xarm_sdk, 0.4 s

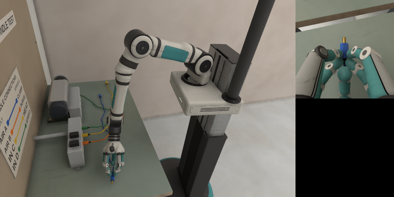R 507 293 55, 6 69 -72, 54 -63 -56, 17, tips 0 -21 147, 19 -6 147, 6 6 144, 12 -17 93, -9 -5 145. Base. Camera 479 903 904, -15 -82 -56, -99 14 7
arm.set_servo_cartesian([506.5, 293.5, 55.1, -141.8, -24.2, 22.6])
arm.set_gripper_position(92)
arm.move_thumb(0.0, -20.5, 146.7)
arm.move_index(19.3, -6.4, 146.9)
arm.move_middle(6.3, 5.9, 143.5)
arm.move_ring(12.1, -16.7, 93.4)
arm.move_little(-8.9, -5.1, 144.5)
base.move(0.0, 0.0, 0.0)

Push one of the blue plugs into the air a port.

arm.set_servo_cartesian([516.4, 251.0, 88.7, -140.0, -21.4, -2.3])
arm.set_gripper_position(67)
arm.move_thumb(0.0, -20.4, 146.7)
arm.move_index(19.1, -6.5, 147.0)
arm.move_middle(-1.4, -0.8, 137.1)
arm.move_ring(12.1, -17.1, 94.0)
arm.move_little(1.6, 1.1, 136.7)
base.move(0.2, -0.1, 0.0)
